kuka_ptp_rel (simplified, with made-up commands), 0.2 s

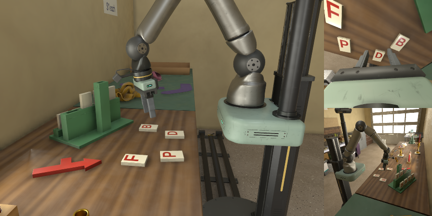R joints -5 27 23 118 -13 47 8, 406 167 109, -15 -7 -99, 48 -88 -2, 55. Torso joints 457. Base. Camera 275 971 374, 10 -95 -30, -99 -11 0

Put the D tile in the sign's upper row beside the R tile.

PTP_REL {A1 0.45, A2 2.60, A3 -2.83, A4 3.46, A5 5.05, A6 -0.21, A7 8.54}
